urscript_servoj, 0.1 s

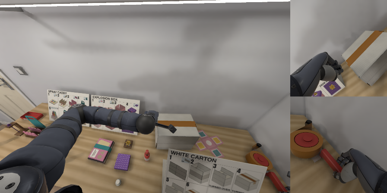R joints 48 75 -104 65 26 -18 122, 415 -682 838, 15 9 -98, 49 -87 0, 24, tips 15 27 125, 22 69 126, 3 63 125, -13 55 121, -28 62 109. L joints 66 33 -83 127 23 -96 86, 478 65 1082, 16 0 -99, -99 0 -16, 0, tips 14 -49 121, 22 -47 124, 5 -50 125, -13 -51 122, -28 -53 110. Torso joints 844. Base. Camera 133 23 1567, 75 21 -63, 27 -96 0
servoj([0.8405, 1.3097, -1.8107, 1.1308, 0.4487, -0.3092, 2.1358]) # right
rq_move(192) # right
set_thumb([0.015, 0.027, 0.125]) # right
set_index([0.022, 0.069, 0.126]) # right
set_middle([0.003, 0.063, 0.125]) # right
set_ring([-0.013, 0.055, 0.121]) # right
set_little([-0.028, 0.062, 0.109]) # right
servoj([1.1478, 0.5793, -1.4520, 2.2166, 0.4091, -1.6696, 1.5019]) # left
rq_move(255) # left
set_thumb([0.014, -0.049, 0.121]) # left
set_index([0.022, -0.047, 0.124]) # left
set_middle([0.005, -0.050, 0.125]) # left
set_ring([-0.013, -0.051, 0.122]) # left
set_little([-0.028, -0.053, 0.110]) # left
set_torso([0.844])
set_base([0.000, 0.000, 0.0000])

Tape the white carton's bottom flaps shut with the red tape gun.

servoj([0.8427, 1.3108, -1.8126, 1.1312, 0.4514, -0.3079, 2.1319]) # right
rq_move(172) # right
set_thumb([0.015, 0.022, 0.125]) # right
set_index([0.022, 0.074, 0.126]) # right
set_middle([0.003, 0.070, 0.125]) # right
set_ring([-0.013, 0.062, 0.121]) # right
set_little([-0.028, 0.070, 0.109]) # right
set_thumb([0.019, -0.076, 0.105]) # left
set_index([0.019, -0.031, 0.116]) # left
set_middle([0.005, -0.041, 0.120]) # left
set_ring([-0.013, -0.051, 0.121]) # left
set_base([0.000, 0.000, -0.0003])
